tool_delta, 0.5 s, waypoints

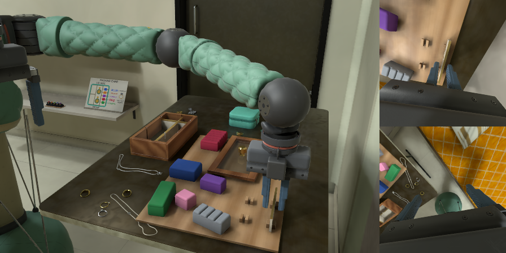R -298 195 474, 0 100 0, -72 0 -70, 110. L 164 394 554, 0 100 0, 95 0 -32, 20. Camera 441, 0 38 92, 100 1 0

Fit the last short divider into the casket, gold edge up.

R500500500500500500500 L500500505500500500480
